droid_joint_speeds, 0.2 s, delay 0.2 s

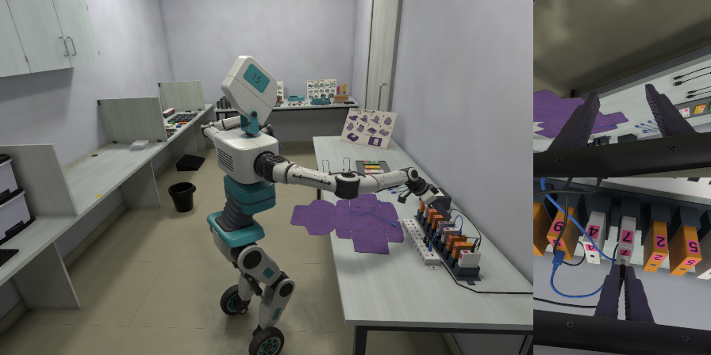R joints 86 68 -92 66 -119 50 -135, 626 -656 141, 56 -40 -72, 58 82 0, 9. L joints 116 91 -104 115 -67 70 147, 427 330 212, 33 -47 -82, 82 58 0, 70. Torso joints 321. Base. Camera -564 -1269 860, 45 80 -40, 86 -51 -6

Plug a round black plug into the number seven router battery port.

[-0.12, -0.06, -0.02, -0.11, 0.02, -0.13, 0.02, 1.00, 0.00, -0.02, 0.00, -0.01, 0.00, 0.00, 0.01, 0.45, -0.001, 0.000, 0.000, 0.00]
